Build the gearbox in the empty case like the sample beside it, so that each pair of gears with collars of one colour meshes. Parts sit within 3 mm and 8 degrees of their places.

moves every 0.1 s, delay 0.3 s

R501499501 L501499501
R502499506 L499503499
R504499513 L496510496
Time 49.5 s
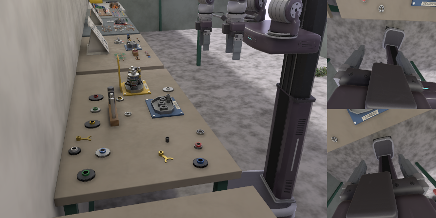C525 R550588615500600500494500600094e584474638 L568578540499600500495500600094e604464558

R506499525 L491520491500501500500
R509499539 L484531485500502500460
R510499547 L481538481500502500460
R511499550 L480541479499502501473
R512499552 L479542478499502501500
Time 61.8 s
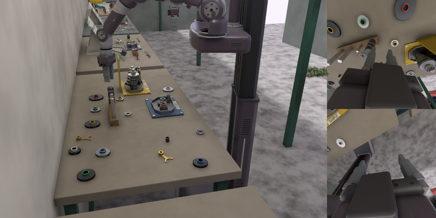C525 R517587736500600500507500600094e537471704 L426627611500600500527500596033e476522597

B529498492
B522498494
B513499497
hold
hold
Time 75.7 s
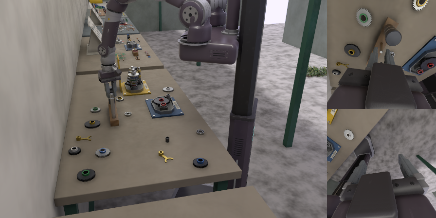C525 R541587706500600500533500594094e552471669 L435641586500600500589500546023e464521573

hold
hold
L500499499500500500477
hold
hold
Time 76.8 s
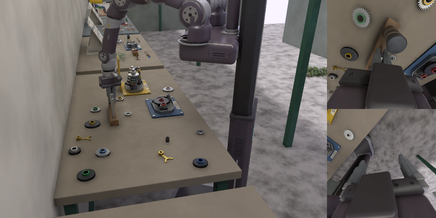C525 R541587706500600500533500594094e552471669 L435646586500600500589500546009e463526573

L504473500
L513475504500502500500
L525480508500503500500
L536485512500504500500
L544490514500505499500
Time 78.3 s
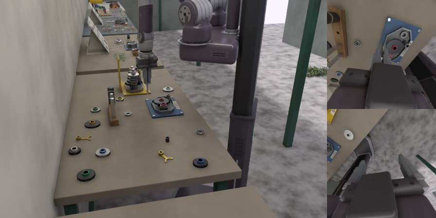C525 R541587706500600500533500594094e552471669 L482628603499600500596501530009e490503592

Re500500501 L528504509500503500500e524505507
L515506505e512508504
L506504502e505505502
Le501502501
L500500499
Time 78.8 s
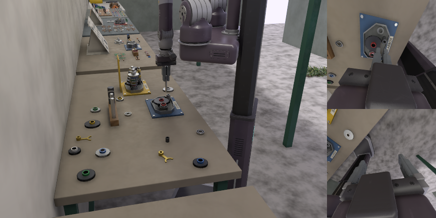C525 R541587706500600500533500594094e551471669 L504629610500600500598500522009e508503599

hold
hold
hold
L501501499
L501504499
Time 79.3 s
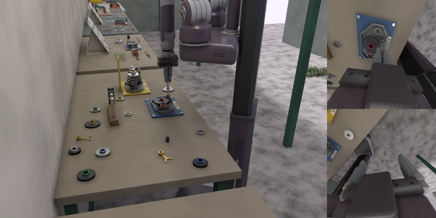C525 R541587706500600500533500594094e551471669 L505630611500600500598500521009e509504600

Re500500501 L501505499e502506499
Re500500502 L501505499e502506497
L501504499e501505499
Re500500501 L501504499e501505499
Re500500502 L501505499e501506498
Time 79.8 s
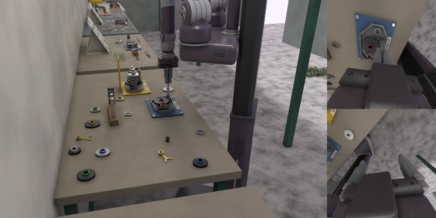C525 R541587706500600500533500594094e551471669 L505632611500600500598500521009e509506600

L500504499e500506499
Re500501501 L500504499e501505498
L500504499
L500504499
L500505499
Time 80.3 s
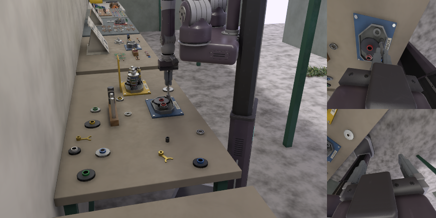C525 R541587706500600500533500594094e551471670 L506635611500600500598500521009e510509599

L500505499
Re500500501 L500504499e502505498
Re500500502 L500504499e502506496
L501502499e502504497
hold
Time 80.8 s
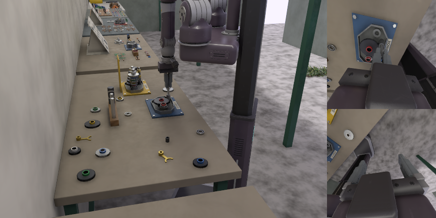C525 R541587706500600500533500594094e551471670 L506638611500600500598500521009e510512599

L500501499
hold
L500499499
hold
hold
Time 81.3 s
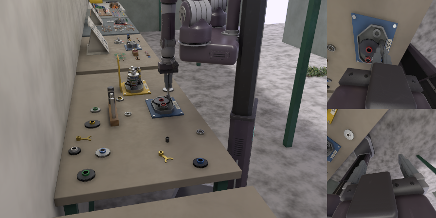C525 R541587705500600500533500594094e551471670 L506638611500600500598500521009e510513598

hold
hold
L500500499500500500510
L500500499500500500509
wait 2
L501495499
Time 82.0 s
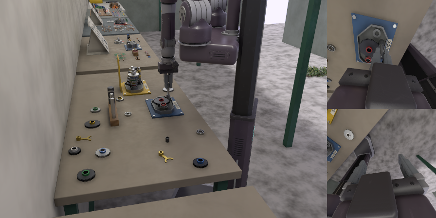C525 R541587706500600500533500594094e551471670 L505638611500600500598500521019e510513598

L501488499
L500481498
L498476497
L490477491
L478481481
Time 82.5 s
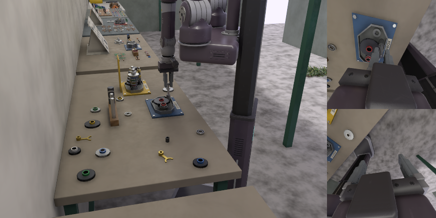C525 R541587706500600500533500594094e551471670 L506636611500600500598500521018e511511597

L468486473500500500512
L462491468
L459495465
L458498464
L458499465
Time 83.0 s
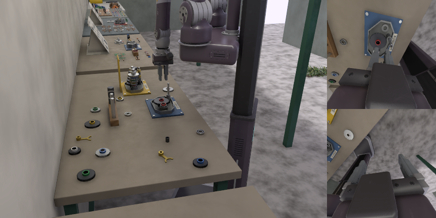C525 R541587706500600500533500594094e551471670 L497625604500600500598500521030e505500588

L459498465
L458498464e476502470
Re500501499 L457498464500500500500e479504469
L458499464
L458499464
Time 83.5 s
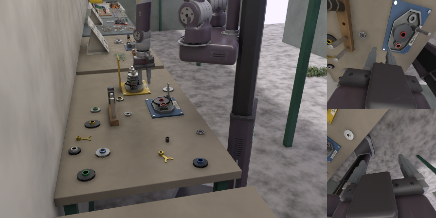C525 R541587706500600500533500594094e551471670 L474624585500600500598500521030e489499574

L458499464
L460500466
L468504473
L480507483
L490507490
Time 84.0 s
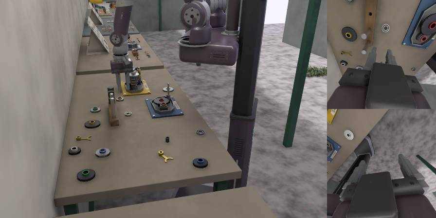C525 R541587705500600500533500594094e551471670 L451623566501600501598499521030e477502558

hold
hold
hold
hold
L500507499
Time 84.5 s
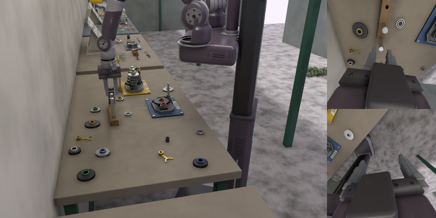C525 R541587705500600500533500594094e552471670 L441626558501600500598499521030e472506552

L499515499
L500521499
L501524499
L501521499
L501513499
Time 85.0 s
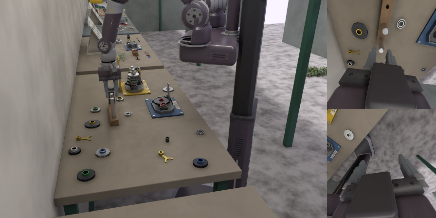C525 R541587705500600500533500594094e551471670 L441629558501600500598500521030e471509553

L501506500
hold
hold
L501499499500500500470
hold
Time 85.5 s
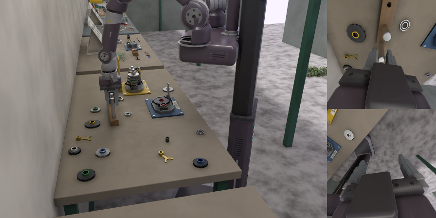C525 R541587705500600500533500594094e552471670 L441638558501600500598500521030e468517553

hold
hold
hold
hold
hold
L501492499
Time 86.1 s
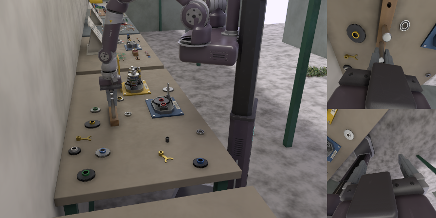C525 R541587705500600500533500594094e551471670 L441638558500600500598500521016e468517553

L501484499
L501477500
L504472501
L514474506
L525480512
L536487517
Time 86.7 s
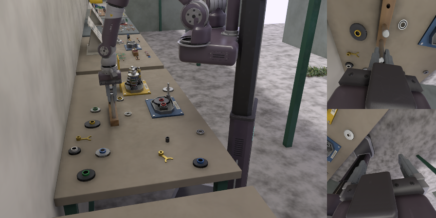C525 R541587705500600500533500594094e552471670 L441631558500600500598500521017e470512553

L543491521
L546494522500500500500
L547496522
L547497522
L547498522
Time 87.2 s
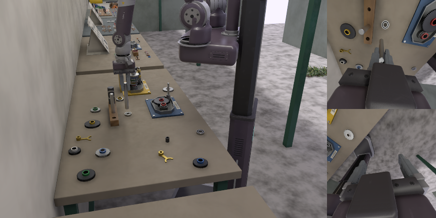C525 R541587705500600500533500594094e551471670 L458623567500600500598501521016e479500559

L547498523
Re500500501 L547498522e533497518
Re500500502 L545499521e537500513
Re500500502 L541501519e533503511
L528504513e520505511
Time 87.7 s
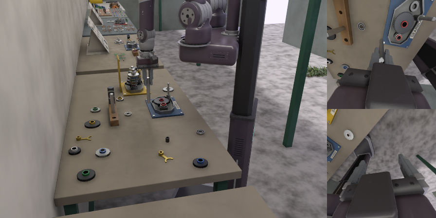C525 R541587706500600500533500594094e551471670 L483622580499600500598501521016e493496571

L515506507e508507509
Re500500500 L506505502e504505504
hold
hold
hold
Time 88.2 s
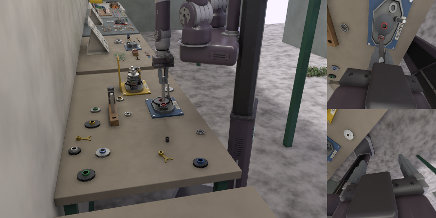C525 R541587706500600500533500594094e551471670 L499624588500600500598500521016e506498577

hold
L500501499
L499504498
Re500500501 L499504498e500506499
L500504498e502506498
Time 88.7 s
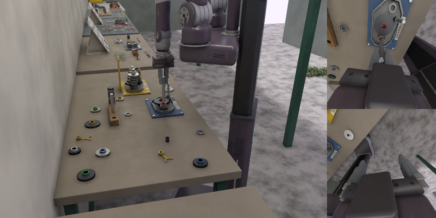C525 R541587706500600500533500594094e551471670 L499624588500600500598500521016e507498577

Re500501499 L500504498e502506498
Re500500500 L500504499e502506498
Re500499502 L500505499e502506499
L501505499
L500504499
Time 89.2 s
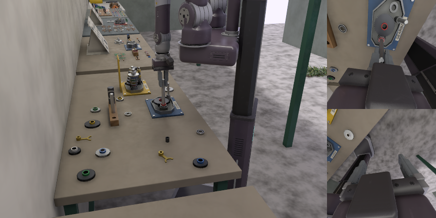C525 R541587706500600500533500594094e551471670 L499627588500600500598500521016e506501577

L500504499
L500504499
L501505499
L501505498
L500504498
